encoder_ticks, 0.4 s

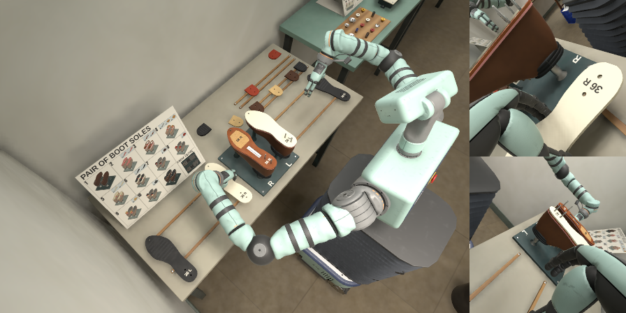R joints 70 60 -31 102 139 -103 -6, 498 -160 197, -1 0 -100, -4 100 0, 66, tips 12 0 104, 18 79 106, 3 78 105. L joints 44 71 -23 84 141 -101 -44, 508 362 63, 0 0 -100, -4 100 0, 54, tips 12 -7 105, 17 -71 105, 4 -75 105. Torso joints 159. Base. Camera 170 682 1158, 32 -35 -88, -74 -68 -1
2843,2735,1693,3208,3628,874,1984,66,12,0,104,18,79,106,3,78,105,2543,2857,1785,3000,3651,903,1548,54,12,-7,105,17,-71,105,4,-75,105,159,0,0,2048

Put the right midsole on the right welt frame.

2843,2735,1693,3207,3628,874,1984,66,13,-1,104,18,78,106,3,78,105,2629,2940,1785,3084,3722,899,1712,39,12,-23,103,17,-62,105,3,-67,104,159,0,0,2048
